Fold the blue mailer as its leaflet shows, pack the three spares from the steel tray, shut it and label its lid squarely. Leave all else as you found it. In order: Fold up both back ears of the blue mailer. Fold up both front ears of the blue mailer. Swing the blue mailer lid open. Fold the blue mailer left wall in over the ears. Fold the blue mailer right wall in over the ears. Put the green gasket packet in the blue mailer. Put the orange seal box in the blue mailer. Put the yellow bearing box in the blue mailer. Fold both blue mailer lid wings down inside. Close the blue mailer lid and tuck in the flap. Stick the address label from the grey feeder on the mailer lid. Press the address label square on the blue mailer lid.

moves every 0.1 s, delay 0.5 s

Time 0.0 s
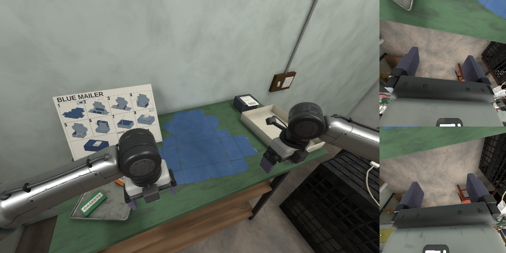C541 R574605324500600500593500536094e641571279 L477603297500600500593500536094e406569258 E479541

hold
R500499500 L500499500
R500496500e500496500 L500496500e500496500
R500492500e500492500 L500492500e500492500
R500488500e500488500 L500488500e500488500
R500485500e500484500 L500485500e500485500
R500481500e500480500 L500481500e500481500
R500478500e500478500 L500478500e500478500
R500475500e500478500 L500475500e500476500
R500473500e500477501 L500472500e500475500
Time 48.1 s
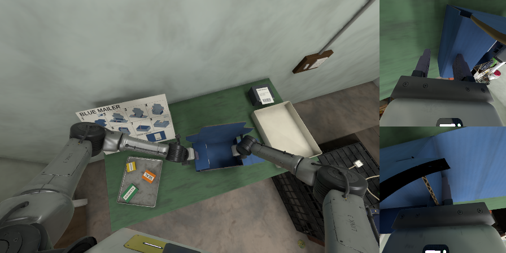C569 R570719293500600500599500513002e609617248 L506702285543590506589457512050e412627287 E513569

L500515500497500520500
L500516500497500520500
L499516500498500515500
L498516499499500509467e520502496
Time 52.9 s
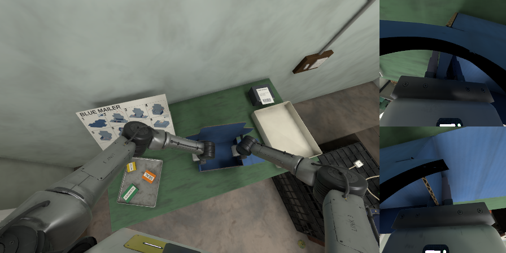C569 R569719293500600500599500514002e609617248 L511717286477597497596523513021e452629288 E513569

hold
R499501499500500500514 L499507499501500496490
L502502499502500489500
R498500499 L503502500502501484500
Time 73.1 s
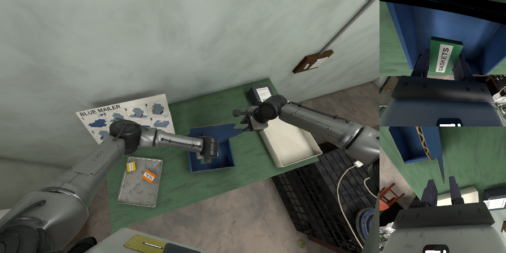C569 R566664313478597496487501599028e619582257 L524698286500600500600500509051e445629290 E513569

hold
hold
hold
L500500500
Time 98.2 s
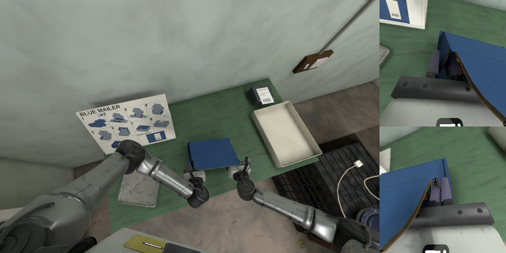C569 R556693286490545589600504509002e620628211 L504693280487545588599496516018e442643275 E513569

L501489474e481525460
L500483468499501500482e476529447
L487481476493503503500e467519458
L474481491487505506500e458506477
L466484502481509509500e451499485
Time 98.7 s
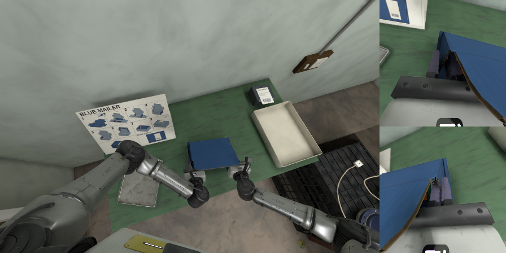C569 R556693286490545589600504509002e620628210 L504692279487545588599496516018e442643274 E513569

L468489504477512511500e453498484
L479494509477514511500e467496492
L491499516479514510500
L497502526481515510500
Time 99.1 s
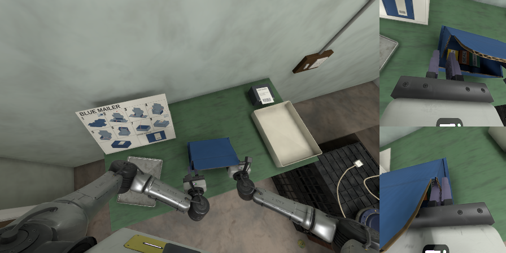C569 R556693286490545589600503509002e620628211 L503686268488549586599498515018e432653257 E513569

L496503533482516510500
L495503537482518509500
L495504539482519508500
L495505540482521508500
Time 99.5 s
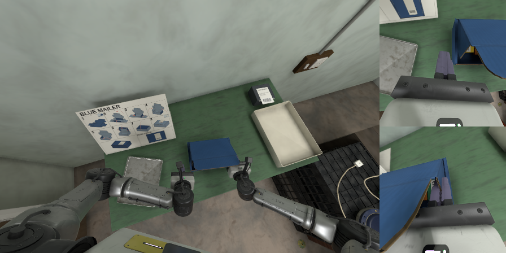C569 R556693286490545589600504509002e620628211 L491681270492572569599514497000e414652251 E513569

L498506539482523507500
L507508540482525506500
L518512542482527505500e521480535
L532517539484529503500
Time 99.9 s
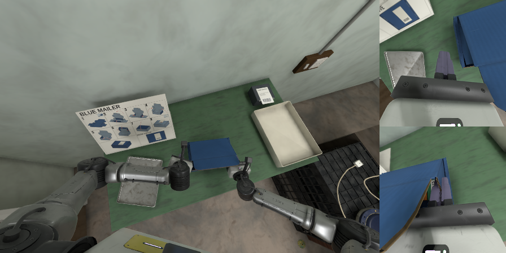C569 R556693286490545589600504509002e620628211 L489682282494587548592523469000e410646262 E513569

L541519532486530502500
L549521519489529502500
L552521511492527501500
L549522505495523500500
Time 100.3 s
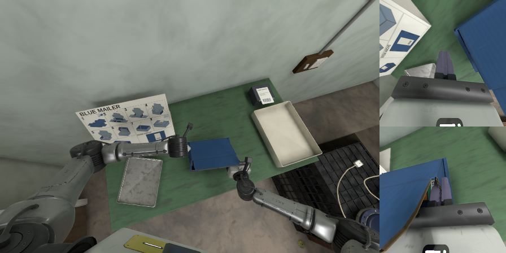C569 R556693286490545589600504509002e620628211 L489685299497597526574520435000e410637275 E513569

R499500500500500501516 L543523504497518500500
L533525500498511500500
L522525496
L513525493501501500500
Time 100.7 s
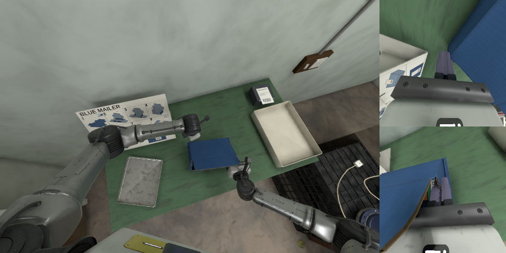C569 R556693286490545589600504509002e620628211 L506693313499600506539506408000e429632287 E513569

L510521493501501500500
L506513495
hold
hold
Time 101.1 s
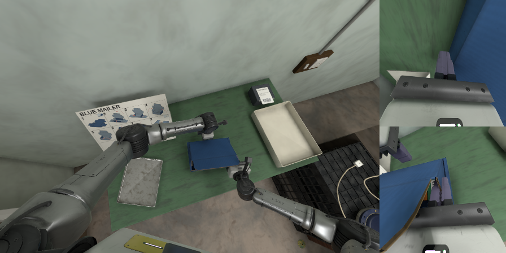C569 R556693286490545589600504509002e620628211 L524702315500600500514500401000e451631286 E513569

R500500499
R501498494
R503494488
R505488476
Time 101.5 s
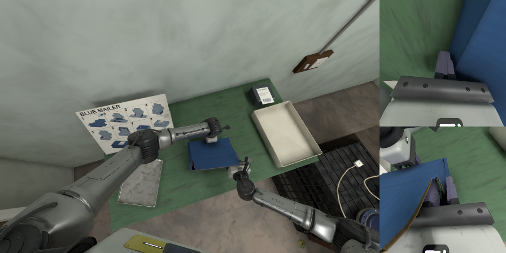C569 R556693286490545589599504509018e620628211 L529711313500600500513500401000e459633282 E513569

R506483466499500499482
R505478458498499497500e518481479
R502476456496497496500
R498474462494496495500
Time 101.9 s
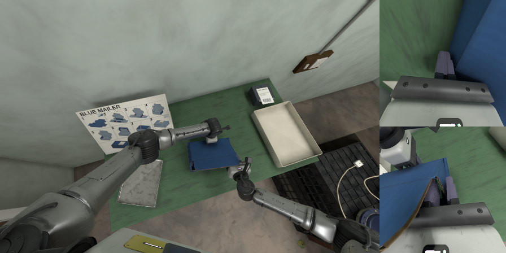C569 R556692286490545589599504509018e621628210 L529711313500600500513500401000e460633282 E513569

R494474471493496495500
R485473486493498496500
R475472499493500499500
R464472509494501501500e487516527
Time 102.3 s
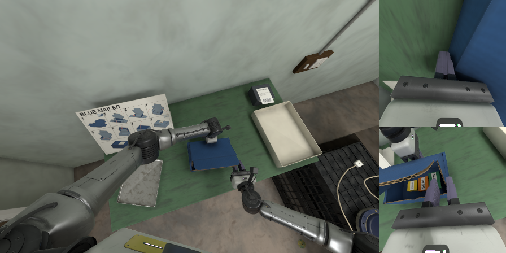C569 R558686273490547588599503510018e626622202 L529711313500600500513500401000e459633282 E513569

R460473511494501501500e480522534
R462476511495501500500e477523534
R470482508496501500500
R481488505
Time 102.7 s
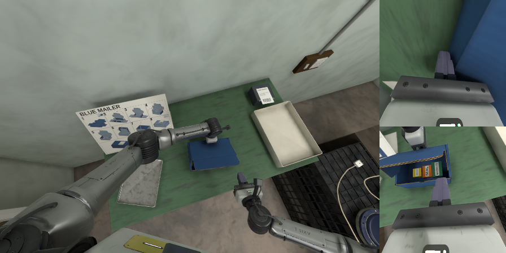C569 R556674260490556583599497514000e631616198 L529711313500600500513500401000e459633282 E513569

R490493503499500501500
R496498501
hold
hold
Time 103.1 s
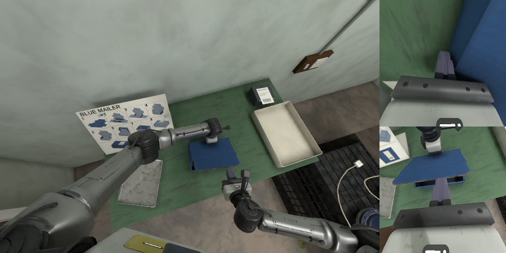C569 R540663264490562578599499513000e624624210 L529711313500600500513500401000e460633282 E513569

R500500499
hold
hold
R500513501 L501500500
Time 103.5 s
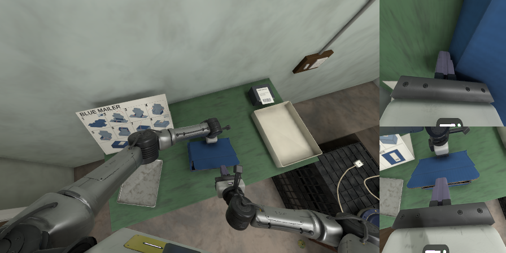C569 R535660266490564576599500513000e619628215 L529711313500600500513500401000e459633282 E513569

R500525503
R500524504 L501499499
R500517505e498502503
R500515500
R501518496
R501522496
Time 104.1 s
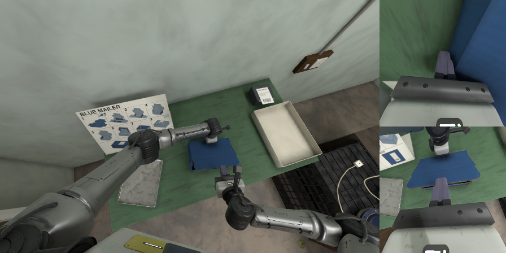C569 R535662266490564576599500513000e619628214 L529711313500600500513500401000e460633282 E513569

R501523497 L500501500
R500525499
R500526501
R500525504e494505503 L500502500
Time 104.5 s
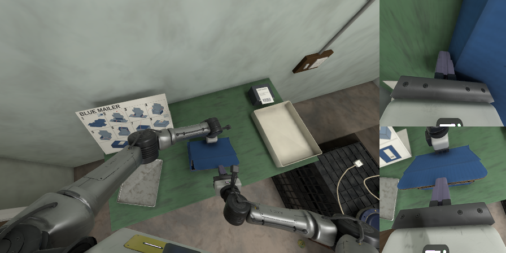C569 R535669266490564576599500513000e618629213 L529710313500600500513500401000e459633283 E513569

R499524507
R499522511 L500502500
R498521513 L499503500
R498518514
